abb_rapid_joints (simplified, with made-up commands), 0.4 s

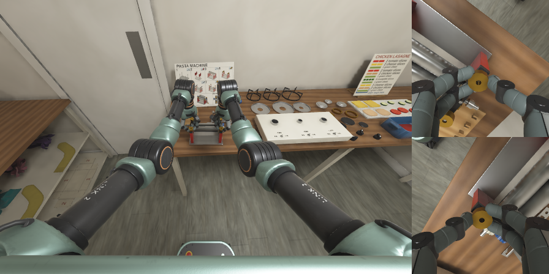R joints 58 -16 44 -8 -102 -30, 663 -84 129, 2 1 -100, 75 66 2, 13, tips 0 -16 145, 12 14 146, -12 15 146. L joints 59 -15 42 -7 -101 -44, 663 83 129, 0 -1 -100, -56 83 -1, 14, tips 0 16 145, 12 -15 146, -12 -15 146. Torso joints 772. Base. Head 0 49. Camera 134 0 671, 65 0 -76, 0 -100 0
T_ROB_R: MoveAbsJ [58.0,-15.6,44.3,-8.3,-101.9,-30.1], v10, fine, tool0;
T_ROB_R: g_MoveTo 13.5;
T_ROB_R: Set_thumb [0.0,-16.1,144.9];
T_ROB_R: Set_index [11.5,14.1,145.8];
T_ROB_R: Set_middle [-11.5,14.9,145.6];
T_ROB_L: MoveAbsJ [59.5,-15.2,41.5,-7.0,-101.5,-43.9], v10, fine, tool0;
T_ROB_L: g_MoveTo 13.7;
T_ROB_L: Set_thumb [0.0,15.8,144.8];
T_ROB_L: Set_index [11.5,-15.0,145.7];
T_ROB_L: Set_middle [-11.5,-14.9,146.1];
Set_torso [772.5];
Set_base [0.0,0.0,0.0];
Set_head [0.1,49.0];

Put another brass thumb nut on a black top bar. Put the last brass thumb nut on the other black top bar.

T_ROB_R: MoveAbsJ [58.2,-16.0,43.8,-8.9,-101.8,23.1], v10, fine, tool0;
T_ROB_R: g_MoveTo 0.0;
T_ROB_R: Set_thumb [0.0,5.4,135.2];
T_ROB_R: Set_index [11.5,-3.3,138.5];
T_ROB_R: Set_middle [-11.5,-3.5,137.5];
T_ROB_L: MoveAbsJ [61.2,-15.1,38.2,-7.0,-100.6,-97.0], v40, fine, tool0;
T_ROB_L: g_MoveTo 0.0;
T_ROB_L: Set_thumb [0.0,-6.6,133.8];
T_ROB_L: Set_index [11.5,4.1,137.6];
T_ROB_L: Set_middle [-11.5,3.2,138.3];
Set_base [0.1,-0.1,0.0];
